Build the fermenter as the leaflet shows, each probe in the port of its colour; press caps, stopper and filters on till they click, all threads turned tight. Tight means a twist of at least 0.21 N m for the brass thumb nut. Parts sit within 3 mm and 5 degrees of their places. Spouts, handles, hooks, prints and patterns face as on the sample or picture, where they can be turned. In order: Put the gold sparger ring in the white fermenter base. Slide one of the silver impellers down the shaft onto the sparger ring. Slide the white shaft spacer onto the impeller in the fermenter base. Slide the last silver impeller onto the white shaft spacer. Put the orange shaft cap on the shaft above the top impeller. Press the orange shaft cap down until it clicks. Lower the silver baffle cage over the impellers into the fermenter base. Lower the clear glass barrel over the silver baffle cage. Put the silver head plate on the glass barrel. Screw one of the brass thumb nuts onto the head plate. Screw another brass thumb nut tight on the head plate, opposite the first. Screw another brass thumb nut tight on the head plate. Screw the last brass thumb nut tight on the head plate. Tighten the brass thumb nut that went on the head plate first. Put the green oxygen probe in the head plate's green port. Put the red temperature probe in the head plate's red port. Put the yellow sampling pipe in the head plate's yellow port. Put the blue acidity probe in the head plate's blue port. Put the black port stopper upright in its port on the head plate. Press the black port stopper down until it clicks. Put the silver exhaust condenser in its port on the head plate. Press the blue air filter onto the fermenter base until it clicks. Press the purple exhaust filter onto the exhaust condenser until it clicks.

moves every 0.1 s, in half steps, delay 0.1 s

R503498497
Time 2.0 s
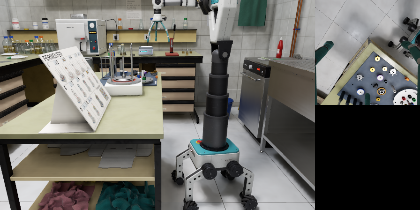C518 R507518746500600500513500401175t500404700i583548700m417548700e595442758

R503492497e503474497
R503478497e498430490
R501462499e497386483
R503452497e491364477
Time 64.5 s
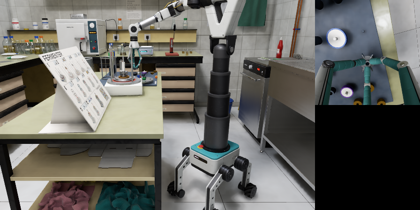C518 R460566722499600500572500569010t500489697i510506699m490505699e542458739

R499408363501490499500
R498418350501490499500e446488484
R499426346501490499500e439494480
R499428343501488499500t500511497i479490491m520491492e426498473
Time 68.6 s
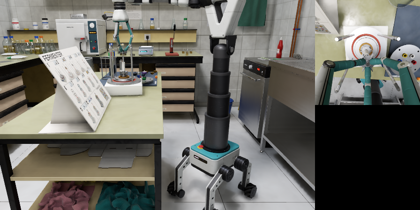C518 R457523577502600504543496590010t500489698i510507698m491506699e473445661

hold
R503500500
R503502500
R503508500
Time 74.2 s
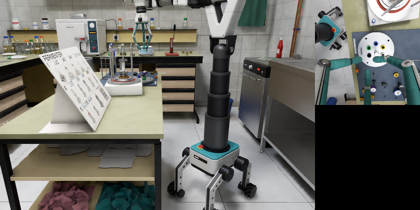C518 R485526628503600509413498550030t500479699i518511699m482511700e494450709

R565602614503402491500e603510589
R562608611503404491500
R561610604504410490500
R554610591503420491500
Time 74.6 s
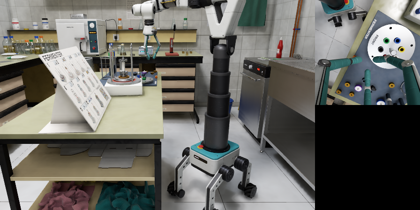C518 R495543646502599511400502497030t500479699i518511699m482511700e510452723

R546604576503434491500
R530586552503454494500
R519562529501474496500
R509536511
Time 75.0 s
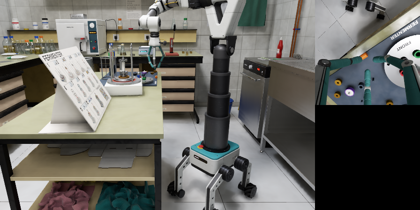C518 R502560660502599513409507459030t500479699i518511699m482511700e518450729

R504516504500496500500
hold
hold
hold
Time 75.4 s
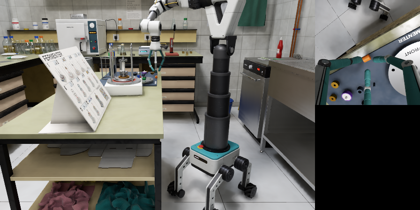C518 R503565662501599514412508454030t500479699i518511699m482511700e517450728

R503498497
R503500497500506500500
R501504496500514500500
R501514496500528500500
R501526493500544500500
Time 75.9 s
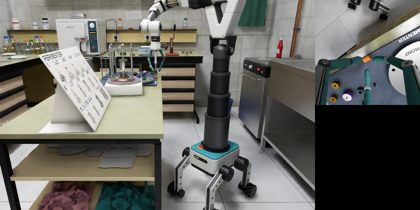C518 R503565662502599514410508456030t500479699i518511699m482511700e517450728

R501536493500550500500
R501542493500542500500
R501540496500526500500
R503534497
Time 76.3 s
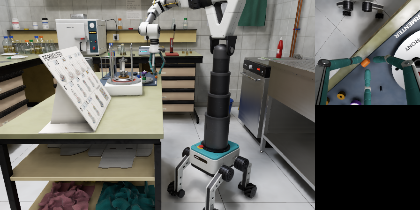C518 R503570661505599513403508479030t500479699i518511699m482511700e513451725

R501522499t500504500i497498500m504497500
hold
Rt500504500i496498500m504497500
Rt500504500i496498500m505498500
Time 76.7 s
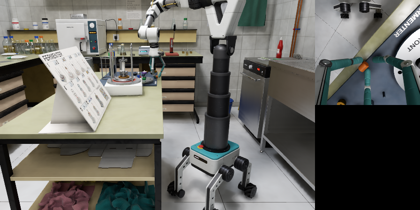C518 R503575661506599513402508484024t500482699i516510699m484509700e510453723

Rt500504500i497498500m505498500
R503498500t500499500i497498500m501500499
Ri497498500m500499499
Ri497498500
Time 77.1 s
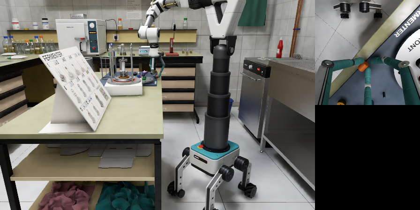C518 R503575661506599513402508484018t500484700i512507699m487509700e510452723

Ri497498500
Ri497498500
Ri497498500
Ri496498500
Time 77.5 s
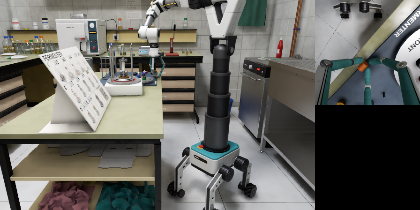C518 R503575661506599513402508484016t500482699i509505699m487508699e510452723

Ri496498500
Ri496498500
Ri500499500
Rt500505499i496497498m506496498
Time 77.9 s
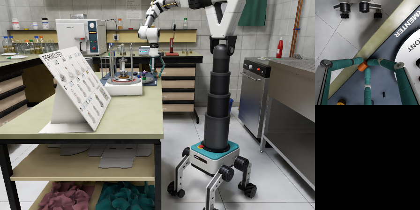C518 R503575661506599513402508484013t500482699i504503699m487508699e510452723

Rt500509497i491495495m511493496
Rt500511496i488494494m513492495
Ri491495496
Rt500503500i497499500m504497499
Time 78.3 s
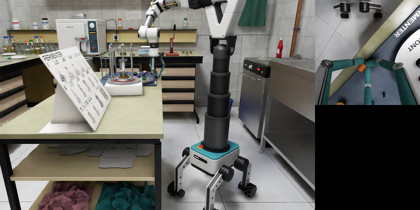C518 R503575661506599513402508484002t500488697i498499696m493505697e510452723

Rt500503500i496498499m505497498
Rt500496503i505504504m497501503
Rt500501502i504503503m500499502
hold
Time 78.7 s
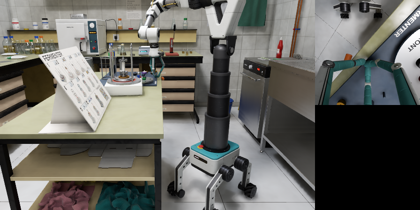C518 R503575661506599513402508484003t500488698i499498697m492505698e510452723

Rt500505500m504497500
Rt500506500i500501500m505497500
Rt500506500m505497500
Rt500506500m505497499
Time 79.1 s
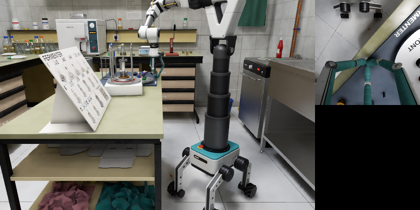C518 R503575661506599513402508484001t500490700i503501700m493504700e510452723

Rt500504498i495497498m506497497
Rt500506497i493496497m508495496
hold
Rm508495497
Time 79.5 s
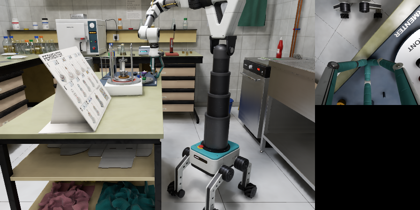C518 R503575661506599513402508484000t500493700i504502700m494503700e510452723

Rm508496497
hold
hold
hold
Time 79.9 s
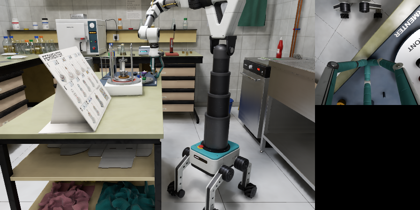C518 R503575661506599513402508484000t500494699i503502700m494503700e510452723

Rm507496497
Ri494496497
hold
R503494500t500504498i495496497m506496497
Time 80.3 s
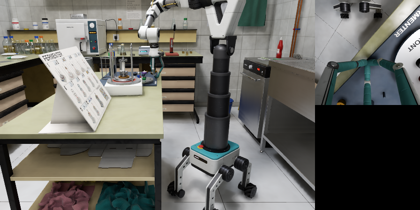C518 R503575661506599513402508484000t500494699i503502700m494503700e510452723

R503484500t500497499i502500499m500500498
R504468499500504500500t500486500i513507500m489506499
R506450494500520503500t500481500i520511500m482510500
R508438491502542507500t500484501i517510501m484510501
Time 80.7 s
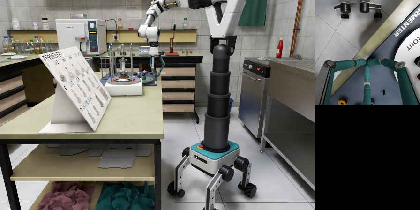C518 R503573661506599513401508485013t500485699i510505699m489505699e511452724

R513442484502574510500
R517454480503600514500
R519466477502618516500e516500513
R521474476502626516500i499500500e513502510
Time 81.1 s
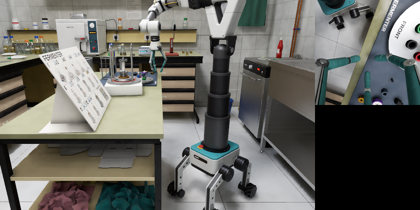C518 R505564658505599511403502526040t500473700i523513700m477513700e515450727

R522478474500628514500e511504508
R522480477502630513500e509502506
R522482474502630513500e509504506
R521482476502630513500e507506504
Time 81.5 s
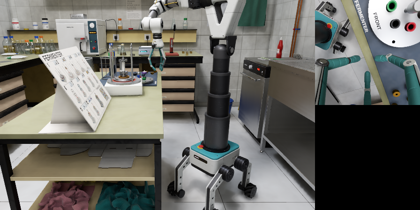C518 R508561654504600509444495583040t500473700i523513700m477513700e516451728

R521482473500630511500
R521480476500630511500
R521480476499630510500
R521480476499630510500
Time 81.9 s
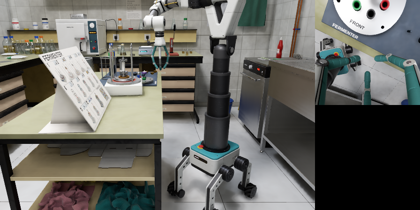C518 R511558650503600506514494599040t500473700i522513700m477513700e516452727

R521482476497630509500e510504504
R522482474499630507500e504508504
R521482476497630506500
R521480476497628506500
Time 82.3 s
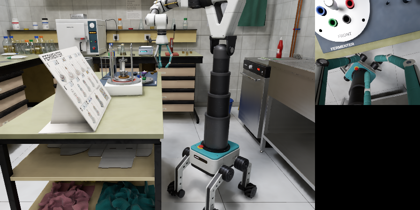C518 R514555646502600503576497565040t500473700i522513700m477513700e516452727

R519482477496620504500
R518484479497606503500
R514488483497582503500
R510492487499556501500
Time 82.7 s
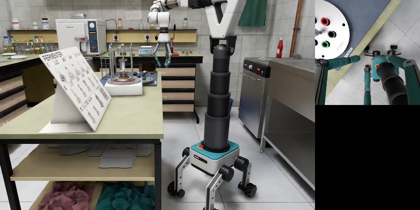C518 R516553643500600501600500505040t500473700i522513700m477513700e515453726

R506494491500532500500
R504496496
hold
hold
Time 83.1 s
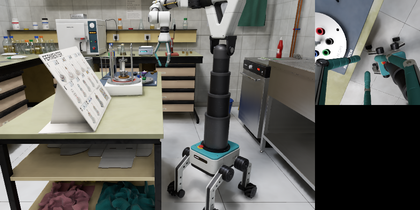C518 R517552641500600500599500486040t500473700i522513700m477513700e513453725

hold
B500502498
B500506493
B499511485
B499517476
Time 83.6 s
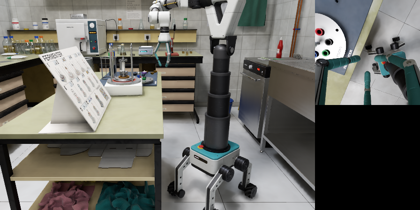C518 R517552642501600500599499485040t500473700i522513700m477513700e514453725

B499524468
B500530460
B499535453
B499540447
